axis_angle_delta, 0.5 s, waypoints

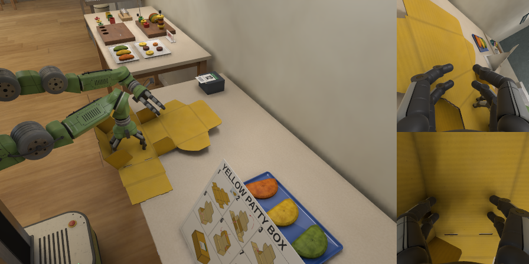R 524 -34 817, 0 1 -100, 100 1 0, 100, tips 18 -58 147, 18 58 146, -18 58 147, -18 -58 146. L 708 88 894, 40 -83 -38, -43 -54 72, 36, tips 18 26 147, 18 -26 147, -18 -26 147, -18 26 147. Base. Camera 428 -913 1618, 33 69 -65, 90 -44 0

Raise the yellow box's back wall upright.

right position: -0.2 0.0 -1.2; rotation: 0.53 0.78 -0.34 1.4; gripper: 10.0; thumb: 0.0 -0.1 0.0; index: 0.0 0.0 0.0; middle: 0.0 0.0 0.0; ring: 0.0 0.8 0.2
left position: -4.8 0.3 3.2; rotation: -0.21 -0.57 -0.79 14.5; thumb: 0.0 0.0 0.0; index: 0.0 0.0 0.0; middle: 0.0 0.0 0.0; ring: 0.0 0.0 0.0
base: 0.0 0.0 0.0
